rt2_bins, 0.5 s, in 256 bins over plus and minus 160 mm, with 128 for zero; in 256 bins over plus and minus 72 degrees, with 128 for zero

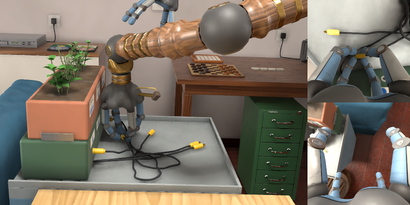R 746 -268 310, 44 21 -87, -33 -87 -37, 195, tips 0 -110 179, 109 0 179, 0 109 179, -109 0 179. L 748 107 23, -3 -14 -99, -60 79 -9, 29, tips 0 26 179, 22 0 179, 0 -23 179, -22 0 179. Camera 495 1308 510, 13 -95 -30, -99 -14 3

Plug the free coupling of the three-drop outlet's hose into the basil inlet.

0 129 128 128 128 128 128 0 128 128 128 128 128 128 128 128 128 128 128 128 130 129 130 129 127 121 247 128 121 125 121 128 124 128 135 124 136 128 124
